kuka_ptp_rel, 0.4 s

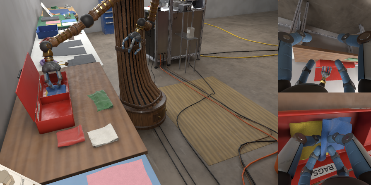R joints -51 -56 111 46 67 -68 -9, -59 -1019 901, 27 -19 -94, 12 -97 23, 26, tips 0 -23 179, 23 0 179, 0 23 179, -23 0 179. L joints -32 -20 -45 126 5 -80 -76, 55 -262 959, -13 -58 -81, 81 41 -42, 99, tips 0 60 179, 59 0 179, 0 -59 179, -60 0 179. Torso joints 531. Base. Camera 1195 -1753 1599, -50 70 -51, 83 56 -3

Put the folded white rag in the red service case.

R: PTP_REL {A1 -1.65, A2 -1.55, A3 -1.72, A4 -1.15, A5 -1.83, A6 -1.99, A7 2.61}
R: GRIP(41.3)
R: SET_thumb({thumb_x 0.0, thumb_y -5.8, thumb_z -0.2})
R: SET_index({index_x 5.9, index_y -0.1, index_z 0.0})
R: SET_middle({middle_x 0.0, middle_y 5.6, middle_z 0.0})
R: SET_ring({ring_x -5.7, ring_y 0.0, ring_z 0.0})
L: GRIP(99.6)
